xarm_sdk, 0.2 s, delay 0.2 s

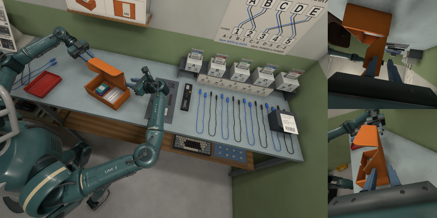R 566 -77 153, -6 91 -42, 100 7 2, 30. L 549 194 152, 8 -90 -42, 100 7 3, 28. Base. Camera 210 -493 779, 46 25 -86, 59 -81 8
right.set_servo_cartesian([565.6, -77.3, 153.1, 177.9, -65.4, 96.1])
right.set_gripper_position(231)
left.set_servo_cartesian([548.6, 193.6, 151.9, 176.5, 65.0, 91.0])
left.set_gripper_position(216)
base.move(0.0, 0.0, 0.0)

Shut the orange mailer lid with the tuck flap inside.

right.set_servo_cartesian([561.4, -46.7, 152.2, 177.8, -66.4, 96.3])
right.set_gripper_position(208)
left.set_servo_cartesian([549.0, 164.0, 152.1, 176.5, 65.4, 90.9])
